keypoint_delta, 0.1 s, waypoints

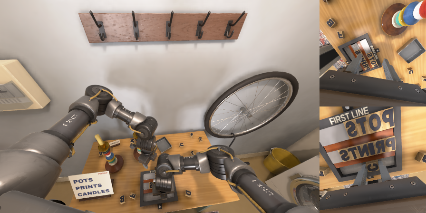R 17 790 156, 0 100 0, 99 1 11, 33. L -60 658 278, 1 100 1, 49 -1 87, 60. Base. Camera 828, 0 65 76, 100 0 0

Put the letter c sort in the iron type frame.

R500495499534500502469500495 L500500500 B500500500
